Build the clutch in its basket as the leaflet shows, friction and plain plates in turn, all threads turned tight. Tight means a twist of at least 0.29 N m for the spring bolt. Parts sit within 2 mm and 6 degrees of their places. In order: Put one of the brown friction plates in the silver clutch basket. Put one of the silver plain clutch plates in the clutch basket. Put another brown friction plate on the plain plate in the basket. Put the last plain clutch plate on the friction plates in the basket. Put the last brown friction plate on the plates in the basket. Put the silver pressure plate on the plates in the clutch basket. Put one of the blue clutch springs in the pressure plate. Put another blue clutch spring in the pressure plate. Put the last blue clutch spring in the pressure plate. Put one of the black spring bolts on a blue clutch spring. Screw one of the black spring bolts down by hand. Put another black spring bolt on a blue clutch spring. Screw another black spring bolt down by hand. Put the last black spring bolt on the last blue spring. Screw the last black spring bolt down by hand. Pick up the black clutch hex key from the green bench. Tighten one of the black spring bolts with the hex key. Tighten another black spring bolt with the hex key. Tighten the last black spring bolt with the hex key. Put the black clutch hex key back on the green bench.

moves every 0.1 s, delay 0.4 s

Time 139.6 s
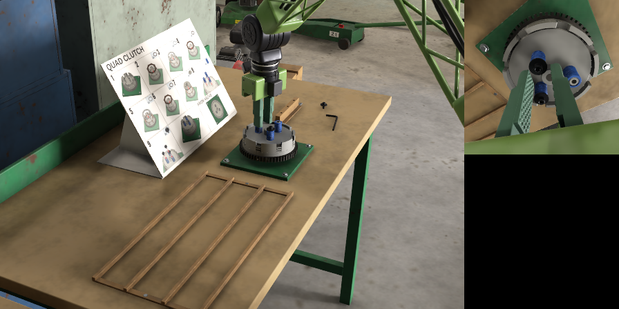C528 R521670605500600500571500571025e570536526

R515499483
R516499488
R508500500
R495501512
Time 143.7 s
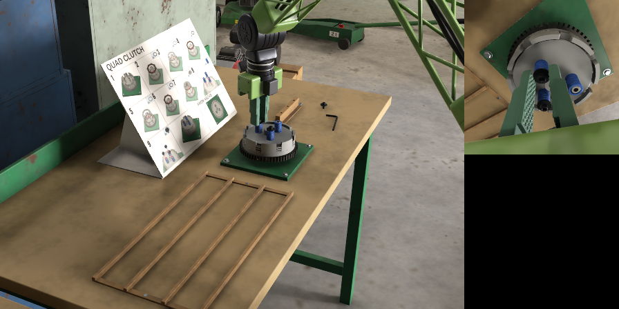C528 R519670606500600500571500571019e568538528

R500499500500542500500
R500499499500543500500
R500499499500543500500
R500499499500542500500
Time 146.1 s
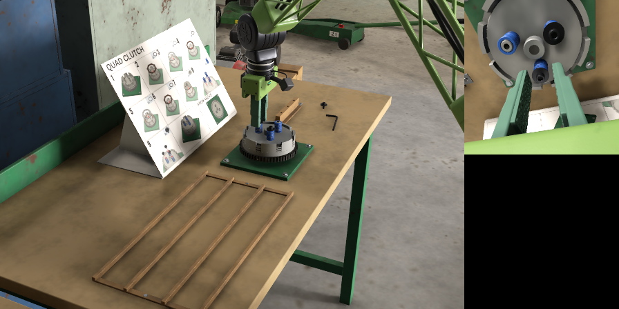C528 R518670606500600500457500410028e568538527

R512477516500477500500
R520491529500469500500
R525500536499465500500
R524499537500464500500
R524502537500464500500
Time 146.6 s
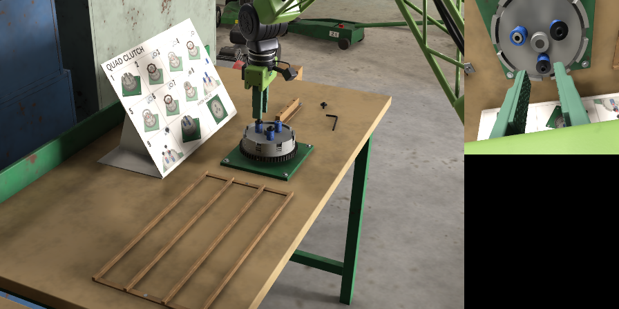C528 R520662609500600501475501403031e571535526

R525504536500464500500
R525506536501464500500
R524509535501464500500
R523511535500464500500
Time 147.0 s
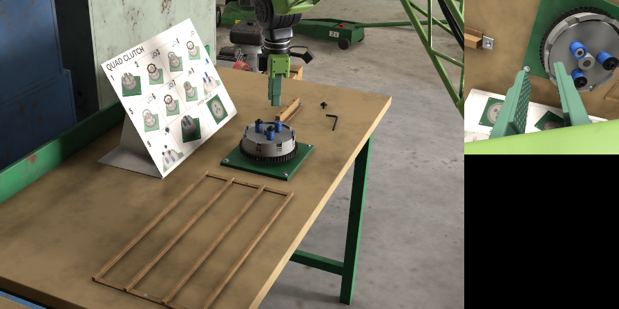C528 R530662623500600500520500402031e575539533

R524512536500464500500
R524512536501463500500
R525513536501463500500
R524512536501462500500
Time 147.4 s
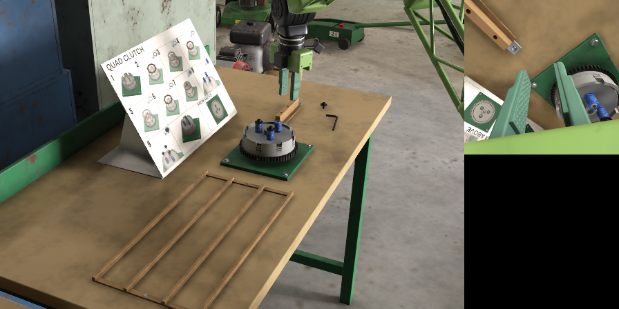C528 R542666640500600499572500431031e582549545

R525513537500462500500
R524513537500462500500
R525514537501462500500
R524512535501464500500
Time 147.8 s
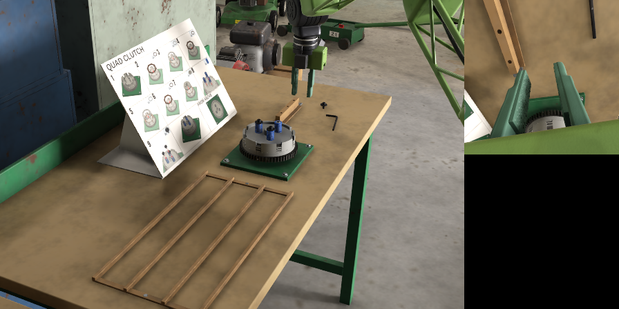C528 R552671655500600500598500479031e588560556

R523511532501467500500
R518510527500472500500
R513507519500479500500
R508504511501488500500
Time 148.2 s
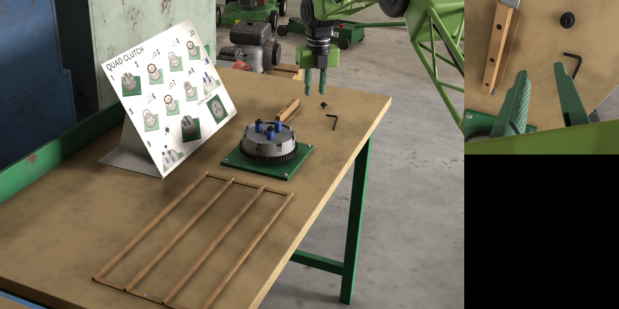C528 R562675668500600500596500528031e592570564

R503501505501495500500
hold
hold
hold
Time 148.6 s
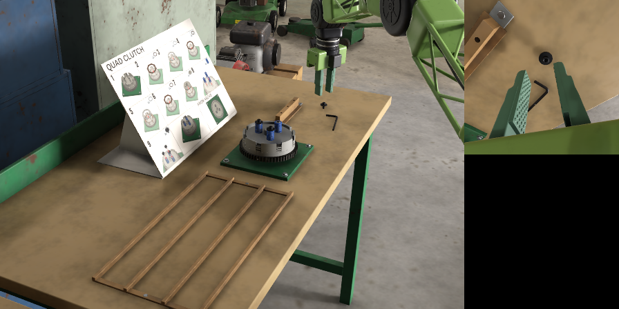C528 R569679679500600500579500562031e597583572

R500509500
R500518500
R500522500
R500518500
